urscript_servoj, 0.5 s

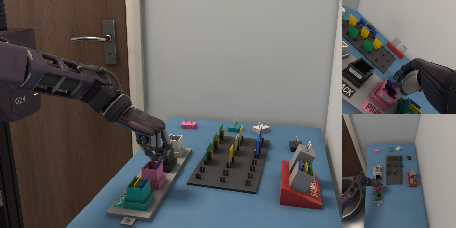R joints 112 46 -122 123 41 -60 94, 522 -124 73, 19 3 -98, 98 5 19, 5, tips 13 31 104, 20 48 105, 6 48 105, -8 34 49, -18 34 45. Torso joints 499. Base. Camera 772 -839 400, -28 91 -29, 96 29 -2
servoj([1.9483, 0.8105, -2.1227, 2.1505, 0.7242, -1.0471, 1.6333])
rq_move(240)
set_thumb([0.013, 0.031, 0.104])
set_index([0.020, 0.048, 0.105])
set_middle([0.006, 0.048, 0.105])
set_ring([-0.008, 0.034, 0.049])
set_little([-0.018, 0.034, 0.045])
set_torso([0.499])
set_base([0.000, 0.000, 0.0000])

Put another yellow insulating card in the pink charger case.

servoj([1.9605, 0.5239, -2.0492, 1.8197, 0.9659, -1.0349, 1.5484])
rq_move(213)
set_thumb([0.013, 0.027, 0.104])
set_index([0.020, 0.053, 0.105])
set_middle([0.005, 0.052, 0.106])
set_ring([-0.008, 0.034, 0.054])
set_little([-0.017, 0.032, 0.050])
set_base([0.000, 0.000, 0.0001])
